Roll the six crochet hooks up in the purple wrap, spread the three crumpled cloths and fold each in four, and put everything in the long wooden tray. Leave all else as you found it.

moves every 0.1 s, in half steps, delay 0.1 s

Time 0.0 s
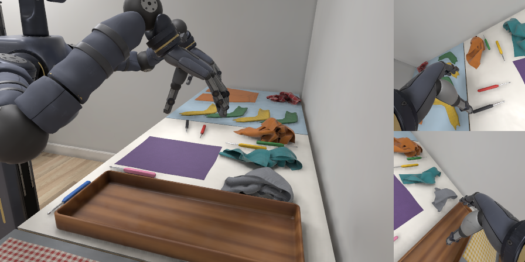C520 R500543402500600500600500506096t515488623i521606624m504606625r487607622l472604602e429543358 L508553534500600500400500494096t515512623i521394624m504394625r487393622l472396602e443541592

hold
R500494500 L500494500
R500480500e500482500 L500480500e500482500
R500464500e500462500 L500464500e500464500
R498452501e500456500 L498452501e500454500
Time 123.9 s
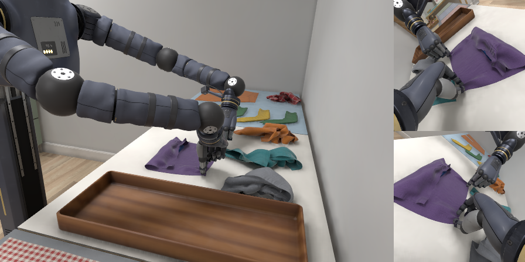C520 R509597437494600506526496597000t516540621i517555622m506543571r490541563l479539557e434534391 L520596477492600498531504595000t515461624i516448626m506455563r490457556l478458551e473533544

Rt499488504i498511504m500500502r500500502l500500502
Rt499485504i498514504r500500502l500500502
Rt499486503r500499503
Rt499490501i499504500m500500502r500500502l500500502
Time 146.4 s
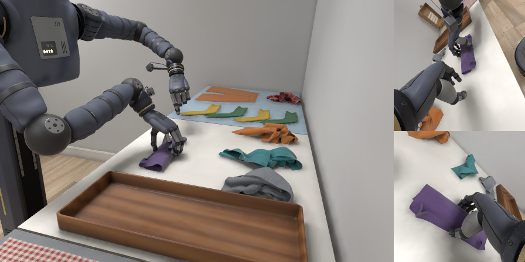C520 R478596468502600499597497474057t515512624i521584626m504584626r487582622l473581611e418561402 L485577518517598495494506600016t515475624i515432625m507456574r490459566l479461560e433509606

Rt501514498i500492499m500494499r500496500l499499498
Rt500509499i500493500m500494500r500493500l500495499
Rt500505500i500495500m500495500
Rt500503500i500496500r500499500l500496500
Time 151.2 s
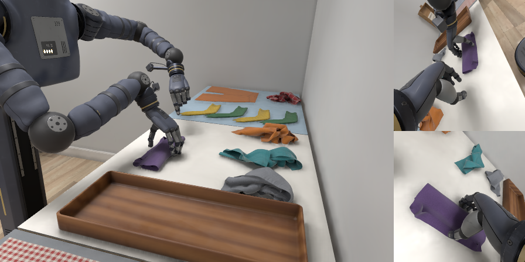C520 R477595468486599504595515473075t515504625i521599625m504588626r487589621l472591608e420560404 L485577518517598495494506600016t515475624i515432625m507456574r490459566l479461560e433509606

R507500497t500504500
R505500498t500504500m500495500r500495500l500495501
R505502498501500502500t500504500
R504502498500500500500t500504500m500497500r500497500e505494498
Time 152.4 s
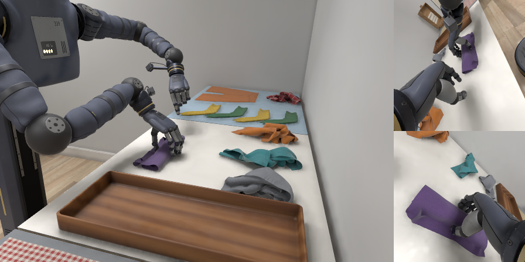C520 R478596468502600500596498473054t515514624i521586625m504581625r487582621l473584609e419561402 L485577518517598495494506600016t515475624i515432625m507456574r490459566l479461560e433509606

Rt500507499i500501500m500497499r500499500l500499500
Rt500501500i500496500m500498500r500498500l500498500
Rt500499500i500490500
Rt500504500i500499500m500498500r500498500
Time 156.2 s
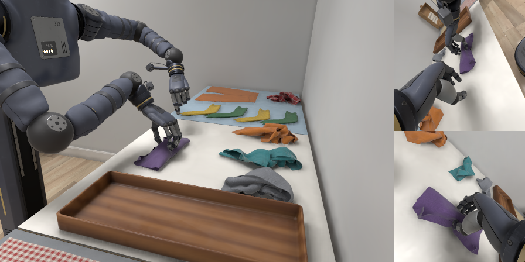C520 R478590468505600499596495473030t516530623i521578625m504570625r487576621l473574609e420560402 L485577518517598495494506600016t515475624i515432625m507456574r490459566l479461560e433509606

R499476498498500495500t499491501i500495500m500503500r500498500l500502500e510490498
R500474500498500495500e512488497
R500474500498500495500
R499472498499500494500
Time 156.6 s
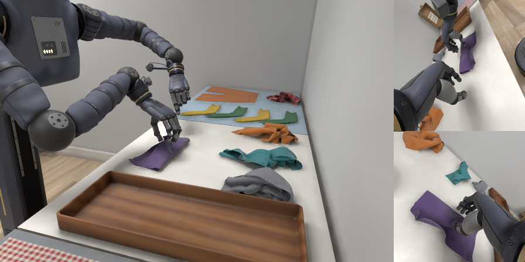C520 R478585468509600497596491473035t515523624i520574625m504573625r487574621l472576610e422558402 L485577518517598495494506600016t515475624i515432625m507456574r490459566l479461560e433509606

R499470498499500494500
R499472498498500495500
R500482500498500496500
hold
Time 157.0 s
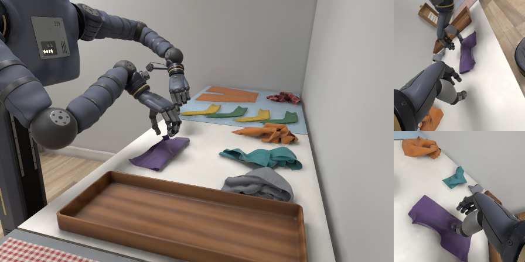C520 R478579468513599496595486473037t515521624i520574625m504573625r487574621l472576609e423556402 L485577518517598495494506600016t515475624i515432625m507456574r490459566l479461560e433509606

hold
hold
hold
R499504498501502502500t500496500i501503500m500504500r500504500l500504500
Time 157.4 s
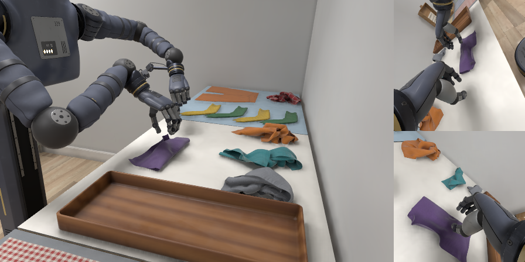C520 R478579468513599496595486473037t515521624i520574625m504573625r487574621l472576609e423556402 L485577518517598495494506600016t515475624i515432625m507456574r490459566l479461560e433509606

R500506496502504504500t500495500i501504500
R502506495502504504500t501492500i500508500m500507500r500508500l500507500
R502508495502502504500t501496500i500503500m500503500r500503500l500503500
R502512495500502504500t500491500i500508500m500508500r500508500l500508500
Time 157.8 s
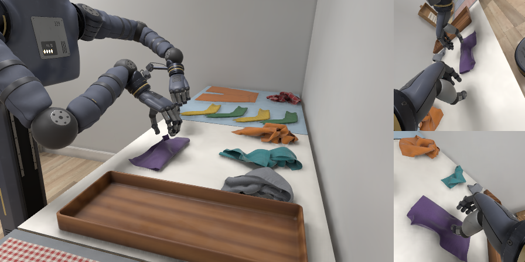C520 R478580467511599497595489470050t515514624i521580625m504580625r487580621l472582610e422557402 L485577518517598495494506600016t515475624i515432625m507456574r490459566l479461560e433509606

R502516495500504504500t500496500i500503500m500503500r500503500l500503500
R500516496502504504500t500491500i500509500m500509500r500509500l501506499
R500516496502502504500t500497500i500502500m500503500r500502500l500501499
R500518496502502505500t500490500i500509500m500510500r500510500l500507498
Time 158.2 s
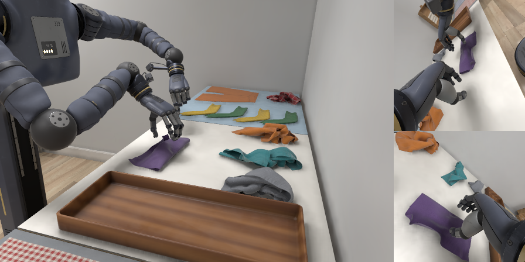C520 R478584466507600497594492468065t515507624i521587625m504587625r487587621l473588609e421558402 L485577518517598495494506600016t515475624i515432625m507456574r490459566l479461560e433509606

R501520497502504505500t500493500i500507500r500507500
R503526497502502504500
R503528497502500504500l500503499e496502495
R500530496502502504500
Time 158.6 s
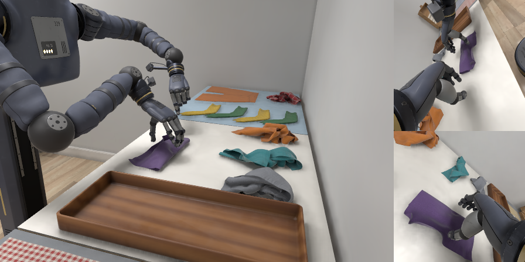C520 R479589465503600499594496467079t515500624i521594625m504594625r487594621l472594608e420559402 L485577518517598495494506600016t515475624i515432625m507456574r490459566l479461560e433509606

R501528497502502504500
R499524498
R500518500
R500514500
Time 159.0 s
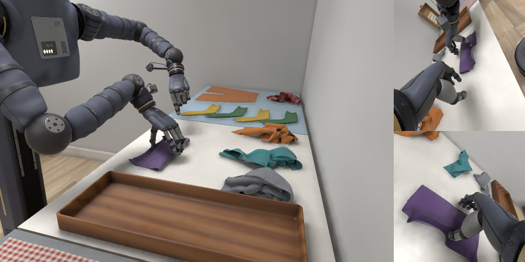C520 R479595465502600499594498466079t515500624i521594625m504594625r487594621l472595607e418561402 L485577518517598495494506600016t515475624i515432625m507456574r490459566l479461560e433509606

R500510500
R500508500
R500506500
hold
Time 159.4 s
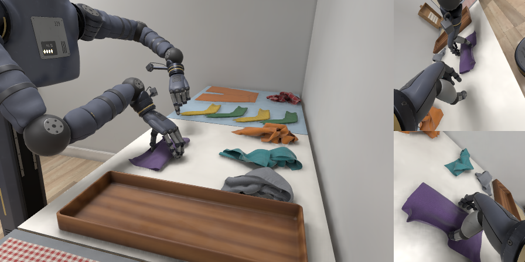C520 R479596465502600499594498466079t515500624i521594625m504594625r487594621l472595607e418561402 L485577518517598495494506600016t515475624i515432625m507456574r490459566l479461560e433509606

hold
R498502501t500502500i500498500m500498500r500498500l500498501
R496502500t500505500r500494500l500495502
R494502501t500504500i500497500m500496500r500496500l500497501
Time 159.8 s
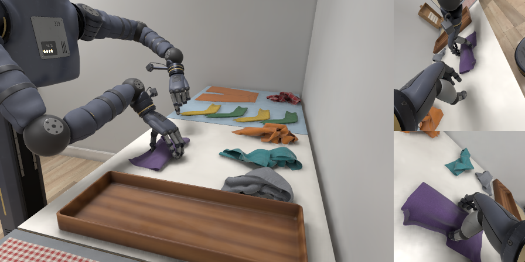C520 R478596465501600500594498466075t515502624i521592625m504592625r487591621l472592608e418561402 L485577518517598495494506600016t515475624i515432625m507456574r490459566l479461560e433509606

R495502502t500505500m500499500r500495500l500495501
R495502502t500510500i500494500m500497500r500496500l500496501
R495502502t500506500m500495500r500496500
R494502501i500495500r500497500
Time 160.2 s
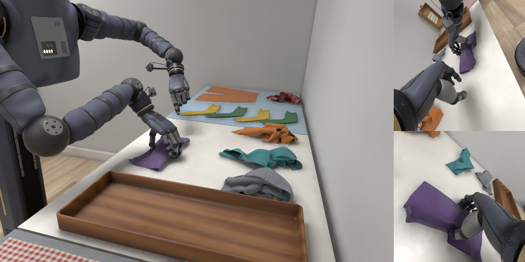C520 R477596465501600500594498466065t515508624i521587625m504589625r487586621l473584611e417562402 L485577518517598495494506600016t515475624i515432625m507456574r490459566l479461560e433509606

R494502501t500504500i500495500m500495500r500496500l500501499
R494502501m500495500l499502499
R495502502t500507500i500497500m500499500r500495500l499499498
R495502502t501514499i500493500m500497500r500496500l499498498
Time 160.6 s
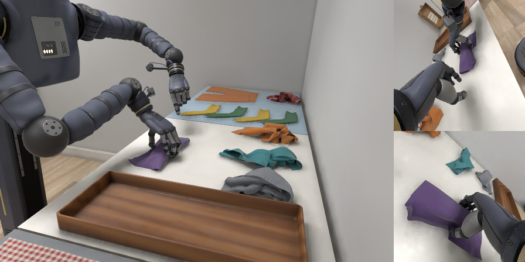C520 R476596466502600500594498466056t515512624i521583625m504583625r487582621l473583611e417562402 L485577518517598495494506600016t515475624i515432625m507456574r490459566l479461560e433509606

R495502502t501519498i500491500m500496500r500496500
R496504500i500490499m500494499r500496500l500498499
R496504500t501515498i499489499m500494500r500496500l500497500
R494504501r500496500l500497500
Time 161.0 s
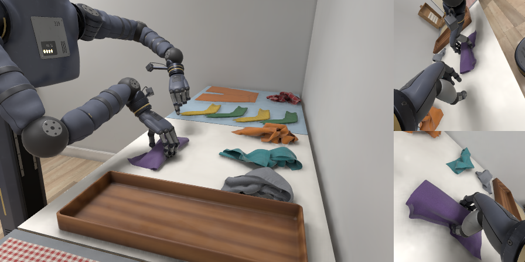C520 R475596466502600500594498466046t515520624i521581625m504581625r487577621l473579609e416562402 L485577518517598495494506600016t515475624i515432625m507456574r490459566l479461560e433509606

R495502502t501514498i500488499l500497500
R495504502m501494499
R495504502i500487499r500498500l500498500
R495504502t501515497r500497500
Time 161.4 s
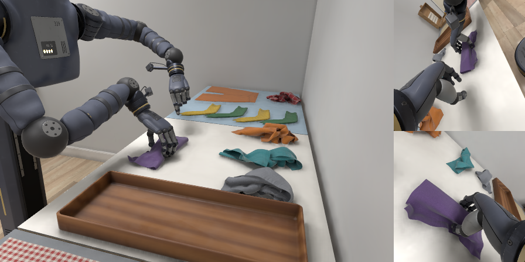C520 R474596466502600499594498466045t516521624i521581626m504580625r487575622l472576609e416563403 L485577518517598495494506600016t515475624i515432625m507456574r490459566l479461560e433509606

R495504502m500494499
R495504502
hold
hold
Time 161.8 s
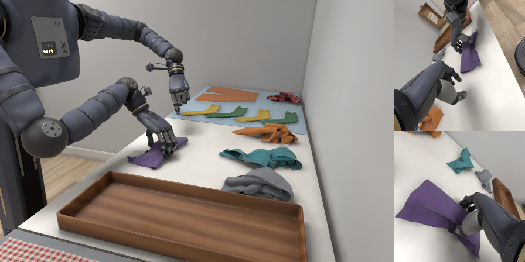C520 R474596467502600499594498466044t516521624i521581626m504580625r487575622l472575609e416563403 L485577518517598495494506600016t515475624i515432625m507456574r490459566l479461560e433509606

hold
hold
hold
hold
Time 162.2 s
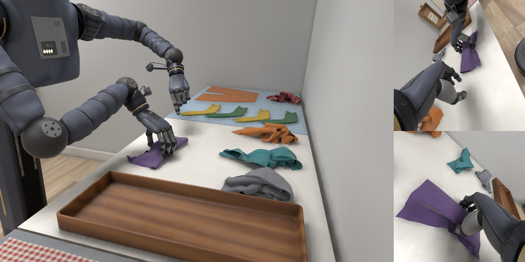C520 R474596467502600499594498466044t516521624i521581626m504580625r487574622l472575609e416563403 L485577518517598495494506600016t515475624i515432625m507456574r490459566l479461560e433509606

Ri500487498m500494499l500499500
hold
hold
hold
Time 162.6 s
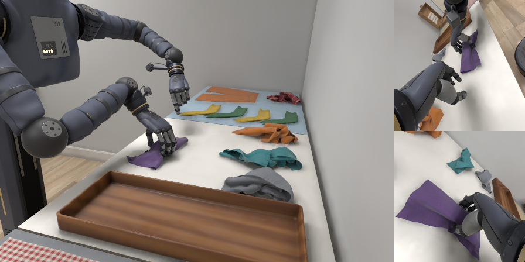C520 R474596467502600500594498466044t516521624i521580625m504579625r487574622l472575609e416563403 L485577518517598495494506600016t515475624i515432625m507456574r490459566l479461560e433509606

hold
hold
hold
hold
hold
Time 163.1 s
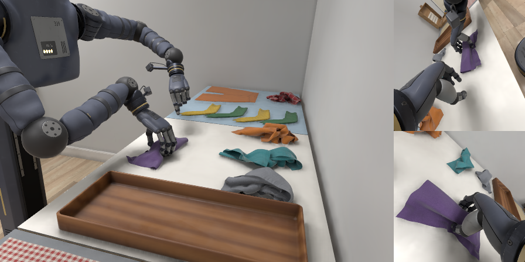C520 R474596467502600500594498466044t516521624i521580625m504579625r487574622l472575609e416563403 L485577518517598495494506600016t515475624i515432625m507456574r490459566l479461560e433509606

hold
hold
hold
hold
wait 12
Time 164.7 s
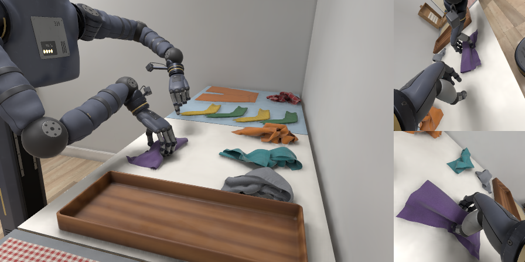C520 R474596467502600500594498466044t516521624i521580625m504579625r487574622l472575609e416563403 L485577518517598495494506600016t515475624i515432625m507456574r490459566l479461560e433509606

hold
hold
hold
hold
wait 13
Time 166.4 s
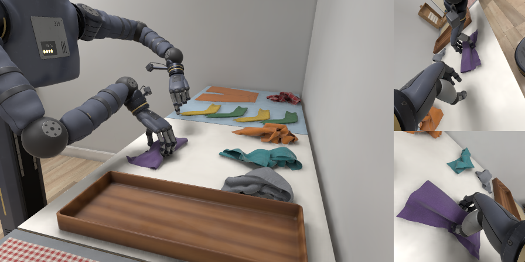C520 R474596467502600500594498466044t516521624i521580625m504579625r487574622l472575609e416563403 L485577518517598495494506600016t515475624i515432625m507456574r490459566l479461560e433509606

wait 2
Rt501522495i499484498m500492499
Rt502531490i499479496m500490497
Rt502532489
R499508498m501489497r500498500
Rl500499500
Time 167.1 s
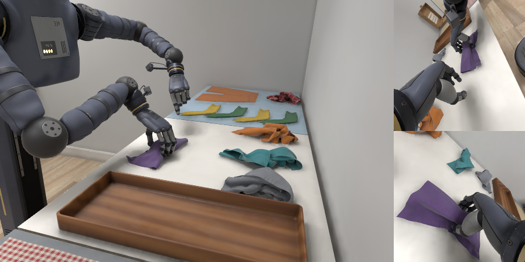C520 R474596467502600500594498466042t516522624i521579625m504579625r487574622l472575609e416563403 L484577518517598495494506600016t515475624i515432625m507456574r490459566l479461560e433509606

Rt503531490i500478496r500497500
Rt503532490m500489498
Rm500488498l500499500
hold
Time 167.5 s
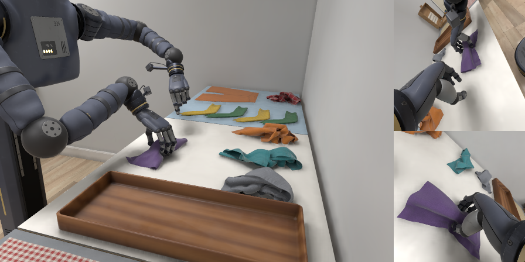C520 R474596467502600500594498466041t516522624i522579625m504578625r487573622l472574609e416563403 L484577518517598495494506600016t515475624i515432625m507456574r490459566l479461560e433509606

hold
R499506498
R499500498
R499498498t502530490r500498500l500499500
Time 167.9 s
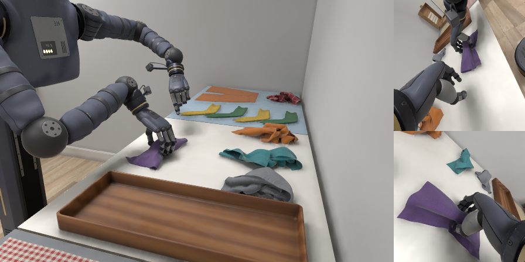C520 R474594467502600500594498466039t516524624i522578625m504578625r487572622l472573609e416563403 L485577518517598495494506600016t515475624i515432625m507456574r490459566l479461560e433509606

R499498498t501524493i499482497m500490498
R499500498t501516496i499486498r500497500l500497500e505494498
R499500498t500504499i499492499m500495499r500496500l500496500
R500496500t500495502i500498500m500498500r500496500l500496500
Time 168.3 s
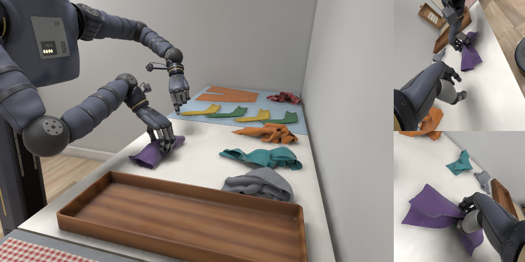C520 R474593467502600499594498466015t516538621i521567624m504570624r487569622l472570609e417562402 L485577518517598495494506600016t515475624i515432625m507456574r490459566l479461560e433509606

R500494500t499494502m500499501r500496500l500496500
R500490500t500497502i500499501
R500488500t500501500i500498500m500499500
R500488500t500504500i500497500m500498500r500499500
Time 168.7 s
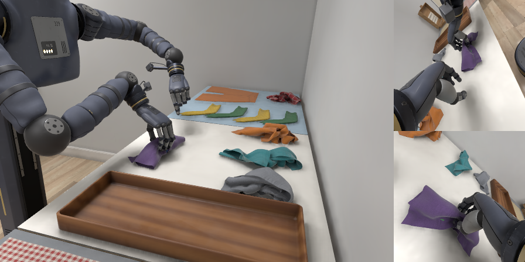C520 R474591467502600499594498466019t515533623i521566625m504569625r487565622l472567609e418561403 L485577518517598495494506600016t515475624i515432625m507456574r490459566l479461560e433509606

R500490500t500506499i500496499m500497500r500498500l501498500
Rt500506499i500496499m500497500
Rt501507498i500495499m500496499r500497500l500497500
Rt501508498i500494499l500498500
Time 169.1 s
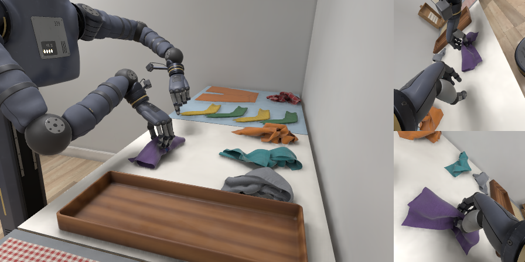C520 R474590467502600499594498466013t515537623i521564624m504566625r487563622l473565609e418561403 L485577518517598495494506600016t515475624i515432625m507456574r490459566l479461560e433509606

Rt501506498i500495499
Rt501508498i499494499m500497500r500498500l500499500
Rl500499500
Rt500504499i500496499m500498500
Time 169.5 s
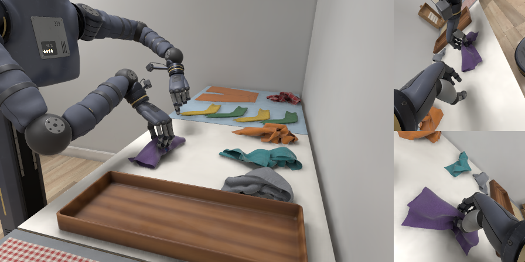C520 R474590467502600499594498466012t516537623i521563625m504564625r487561622l472563609e418561403 L485577518517598495494506600016t515475624i515432625m507456574r490459566l479461560e433509606

Rt500503499i500497499r500498500l500498500
Rt500501500i500498500
Rt499500500m500499500
Rt500499500i500499500
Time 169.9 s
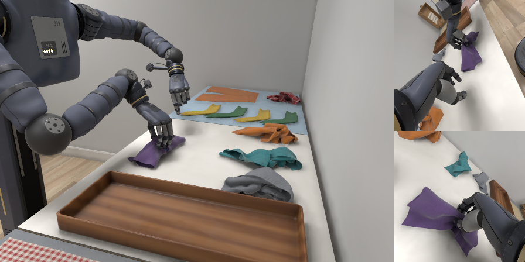C520 R474590467502600499594498466013t515535624i521562625m504564625r487559622l472561609e418561403 L485577518517598495494506600016t515475624i515432625m507456574r490459566l479461560e433509606

Rl500499500
hold
hold
R500504500t500499500m500501500
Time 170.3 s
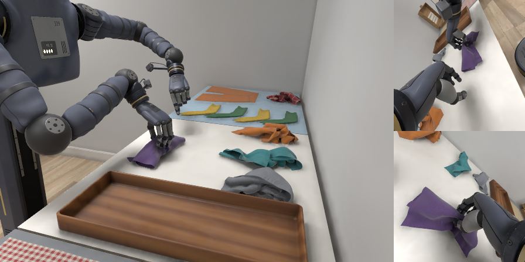C520 R474590467502600499594498466013t515534623i521562625m504563625r487559622l472560609e418561403 L485577518517598495494506600016t515475624i515432625m507456574r490459566l479461560e433509606

R500506500i500501500
R500508500
R500510500t500500501m500500501
R500510500
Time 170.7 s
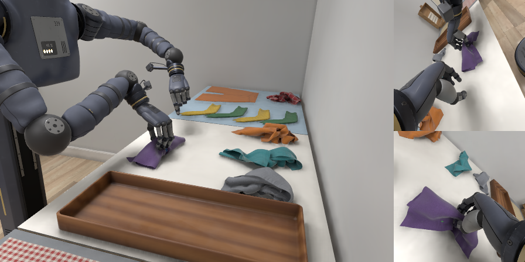C520 R474591467502600499594498466016t515533624i521563625m504564625r487559622l472560609e418561403 L485577518517598495494506600016t515475624i515432625m507456574r490459566l479461560e433509606

R499508498
Rt500498500i500501500m500501500r500502500l500503500
R498504501t500495500i500504501m500503500r500507500l500508500
Rt500493500i500505501m500504500r501509500l500509500
